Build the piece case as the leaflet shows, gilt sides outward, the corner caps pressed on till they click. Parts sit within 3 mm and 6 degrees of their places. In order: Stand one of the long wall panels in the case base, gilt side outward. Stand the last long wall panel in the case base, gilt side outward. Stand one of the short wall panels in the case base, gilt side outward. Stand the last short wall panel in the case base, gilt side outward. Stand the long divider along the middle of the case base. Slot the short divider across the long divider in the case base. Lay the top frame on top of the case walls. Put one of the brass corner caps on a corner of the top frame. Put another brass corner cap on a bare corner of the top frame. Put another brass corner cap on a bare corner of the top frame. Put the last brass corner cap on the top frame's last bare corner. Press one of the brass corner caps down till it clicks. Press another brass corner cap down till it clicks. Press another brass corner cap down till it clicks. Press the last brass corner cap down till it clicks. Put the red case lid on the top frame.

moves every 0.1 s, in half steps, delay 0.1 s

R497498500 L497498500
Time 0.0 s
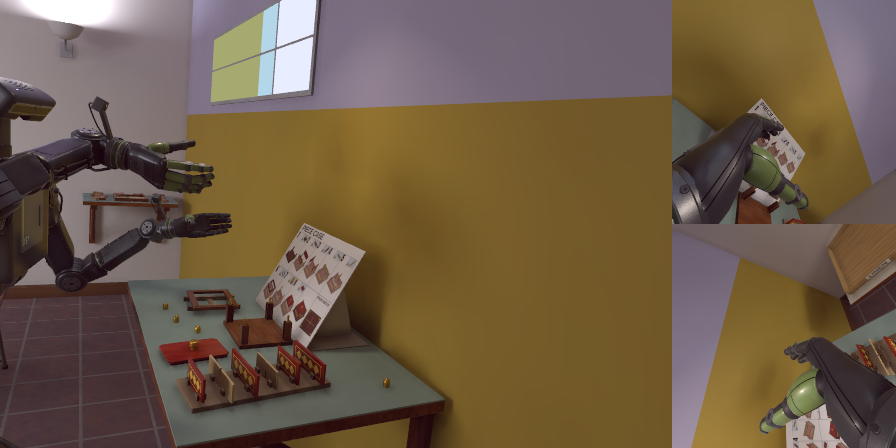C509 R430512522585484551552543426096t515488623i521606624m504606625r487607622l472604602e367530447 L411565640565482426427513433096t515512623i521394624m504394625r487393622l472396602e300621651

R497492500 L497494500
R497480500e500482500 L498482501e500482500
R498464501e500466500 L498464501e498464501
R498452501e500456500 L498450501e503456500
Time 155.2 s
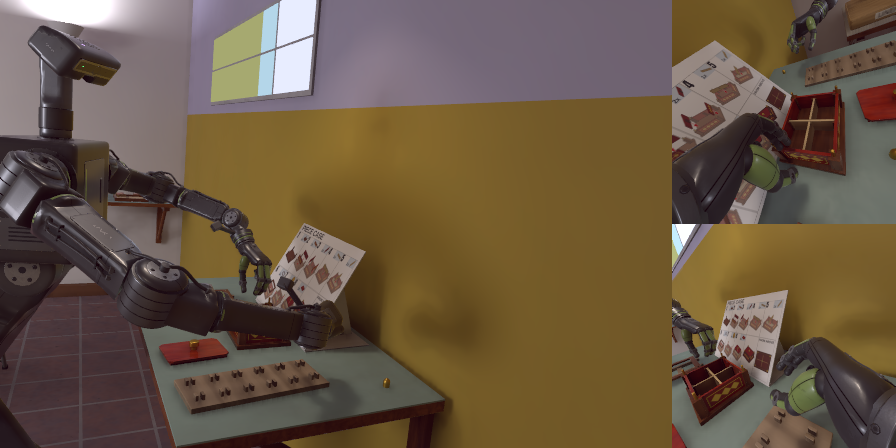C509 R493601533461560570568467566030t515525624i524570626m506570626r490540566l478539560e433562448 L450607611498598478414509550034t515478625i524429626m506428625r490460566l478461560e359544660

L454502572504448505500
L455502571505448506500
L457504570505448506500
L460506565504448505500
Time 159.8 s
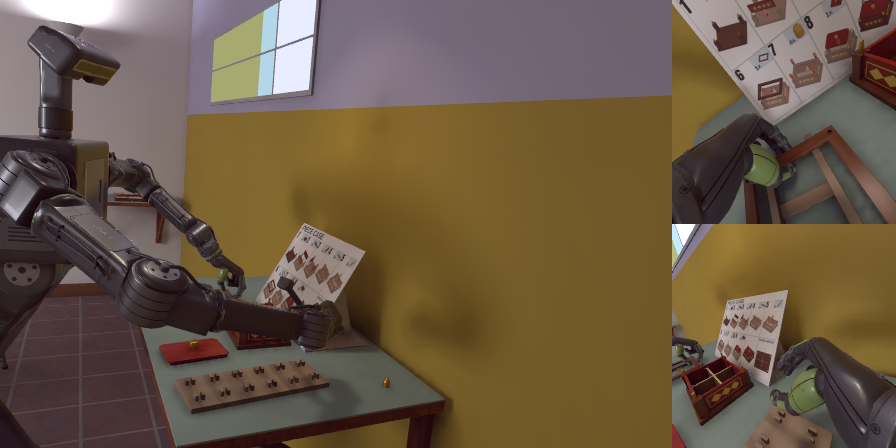C509 R493601533461560570568467566030t515525624i524570626m506570626r490540566l478539560e433562448 L429626647505599488408500461013t516469625i521440625m504441625r490460566l478461560e341538662

L499492498
L499486498
L497478497
L497474497
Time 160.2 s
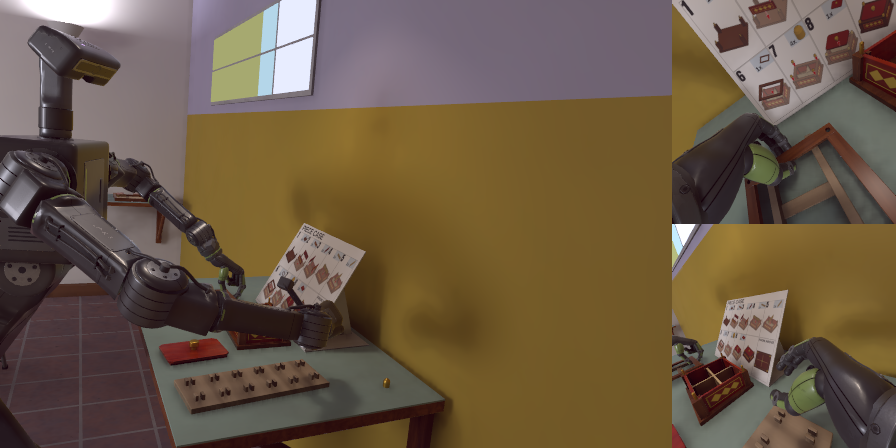C509 R493601533461560570568467566030t515525624i524570626m506570626r490540566l478539560e433562448 L429625647505599488408500461013t516468625i521439625m503440626r490460566l478461560e341538662

L499478498
L499484498
hold
hold
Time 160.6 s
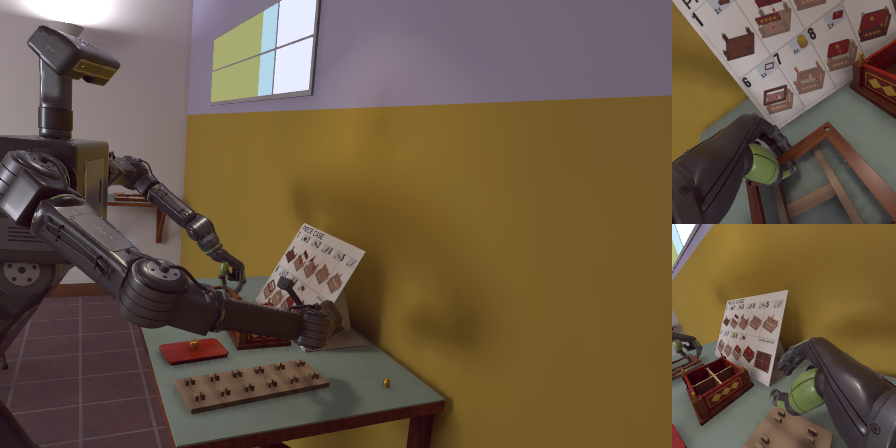C509 R493601533461560570568467566030t515525624i524570626m506570626r490540566l478539560e433562448 L429620647505599488408500461013t516468625i521439625m503441626r490460566l478461560e339536662

L499496498
hold
L499494496
L502488493
L507478486
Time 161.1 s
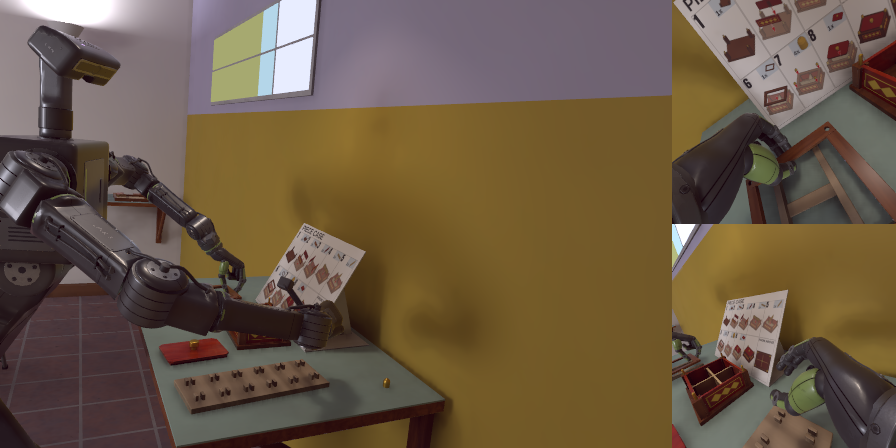C509 R493601533461560570568467566030t515525624i524570626m506570626r490540566l478539560e433562448 L429620647505599488408500461013t516468625i521439625m503441626r490460566l478461560e339536662

L518464475
L526450463
L536440449501498502500
L545436442e545510501
